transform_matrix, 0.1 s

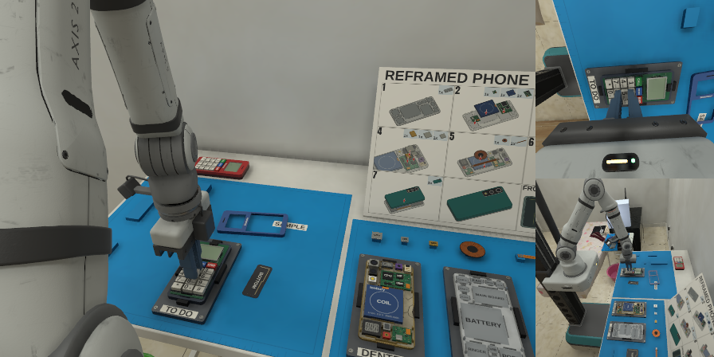R 412 115 43, 0 0 -100, 100 3 0, 11. Camera 0 -168 518, 80 27 -54, 29 -96 -6
matrix: -0.030 1.000 0.002 0.412 1.000 0.030 -0.002 0.115 -0.002 0.002 -1.000 0.043; gripper: 0.011

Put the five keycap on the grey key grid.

matrix: -0.034 0.999 -0.003 0.412 0.999 0.034 -0.001 0.115 -0.001 -0.003 -1.000 0.040; gripper: 0.008
